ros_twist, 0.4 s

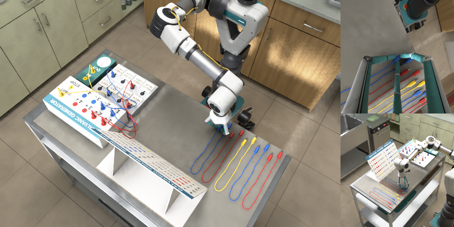R 426 222 24, -25 -3 -97, -58 80 13, 15, tips 0 -12 199, 15 8 199, -11 7 200. Base. Camera 1078 501 1157, -41 -36 -84, -67 74 1

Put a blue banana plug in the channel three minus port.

twist: {linear: {x: 0.003, y: -0.003, z: 0.050}, angular: {x: 0.01, y: -0.02, z: 0.00}}
gripper: {position: 0.000}
thumb: {thumb_x: 0.000, thumb_y: 0.023, thumb_z: -0.008}
index: {index_x: -0.029, index_y: -0.016, index_z: -0.009}
middle: {middle_x: 0.028, middle_y: -0.016, middle_z: -0.011}
cmd_vel: {linear: {x: 0.000, y: 0.000}, angular: {z: 0.000}}
